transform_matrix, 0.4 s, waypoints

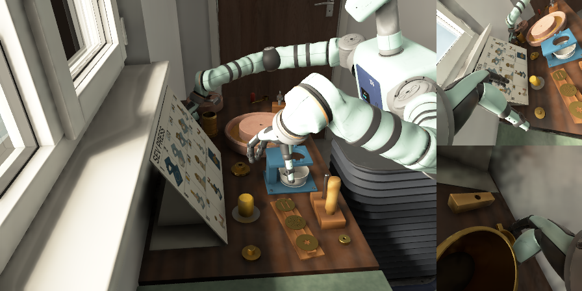R 742 -146 18, -1 0 -100, 90 44 0, 72, tips 12 -3 104, 18 82 105, 3 82 105. L 531 455 251, 0 0 -100, -58 82 0, 81, tips 13 10 103, 18 -89 104, 3 -90 105. Base. Camera 638 1037 661, 0 -86 -52, -100 4 -5
right matrix: -0.439 0.899 -0.007 0.742 0.899 0.439 0.002 -0.146 0.005 -0.005 -1.000 0.018; gripper: 0.072; thumb: 0.012 -0.003 0.104; index: 0.018 0.082 0.105; middle: 0.003 0.082 0.105
left matrix: -0.816 -0.578 0.000 0.531 -0.578 0.816 -0.002 0.455 0.001 -0.001 -1.000 0.251; gripper: 0.081; thumb: 0.013 0.010 0.103; index: 0.018 -0.089 0.104; middle: 0.003 -0.090 0.105
base: 0.000 0.000 0.000

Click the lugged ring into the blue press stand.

right matrix: -0.438 0.899 -0.007 0.742 0.899 0.438 0.002 -0.146 0.005 -0.005 -1.000 0.018; gripper: 0.040; thumb: 0.012 0.008 0.104; index: 0.018 0.076 0.105; middle: 0.003 0.071 0.105
left matrix: -0.816 -0.578 0.000 0.531 -0.578 0.816 -0.001 0.454 0.000 0.000 -1.000 0.251
